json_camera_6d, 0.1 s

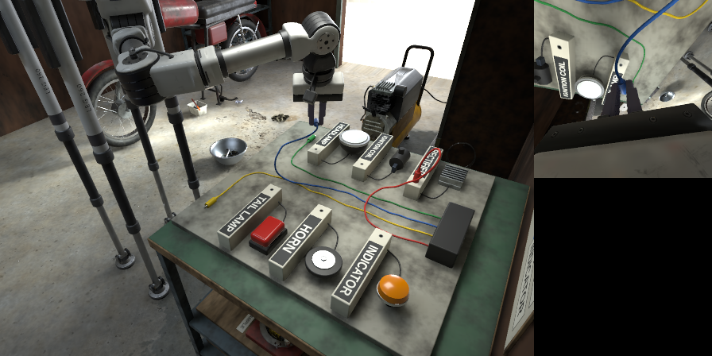R 122 -146 850, 8 63 78, -99 0 10, 12. Base. Camera 558, -6 -79 -61
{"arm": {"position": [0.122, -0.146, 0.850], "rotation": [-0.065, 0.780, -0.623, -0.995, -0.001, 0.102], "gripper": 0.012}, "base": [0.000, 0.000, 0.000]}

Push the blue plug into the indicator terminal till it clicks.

{"arm": {"position": [0.141, -0.115, 0.788], "rotation": [0.114, 0.623, -0.774, -0.991, 0.121, -0.048], "gripper": 0.000}, "base": [0.000, 0.000, 0.000]}
